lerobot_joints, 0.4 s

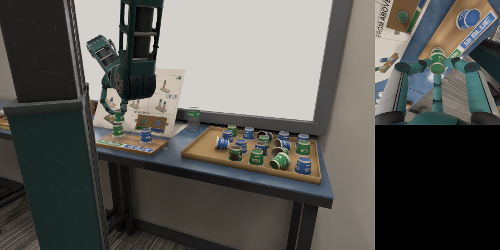R joints -108 11 105 -32 -89 -134, 13 394 126, 1 0 -100, -58 -82 -1, 29, tips 0 -23 152, 21 12 152, -19 11 152. Torso joints 745. Base. Camera -27 -532 356, 31 90 -31, 94 -33 -1
{"j1.pos": -108.1, "j2.pos": 11.5, "j3.pos": 104.8, "j4.pos": -31.5, "j5.pos": -89.5, "j6.pos": -134.2, "grip.pos": 20, "thumb_x.pos": 0.0, "thumb_y.pos": -22.6, "thumb_z.pos": 152.2, "index_x.pos": 20.6, "index_y.pos": 11.9, "index_z.pos": 151.7, "middle_x.pos": -19.3, "middle_y.pos": 11.2, "middle_z.pos": 151.8, "t1.pos": 745.1, "forward.pos": 0.0, "left.pos": 0.0, "turn_left.pos": 0.0}

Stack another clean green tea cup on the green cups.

{"j1.pos": -109.2, "j2.pos": 11.8, "j3.pos": 103.8, "j4.pos": -31.2, "j5.pos": -88.9, "j6.pos": -133.7, "grip.pos": 10, "thumb_x.pos": 0.0, "thumb_y.pos": -17.4, "thumb_z.pos": 150.4, "index_x.pos": 15.6, "index_y.pos": 7.9, "index_z.pos": 149.7, "middle_x.pos": -13.6, "middle_y.pos": 7.6, "middle_z.pos": 149.6, "t1.pos": 745.1, "forward.pos": 0.2, "left.pos": 0.0, "turn_left.pos": 0.0}
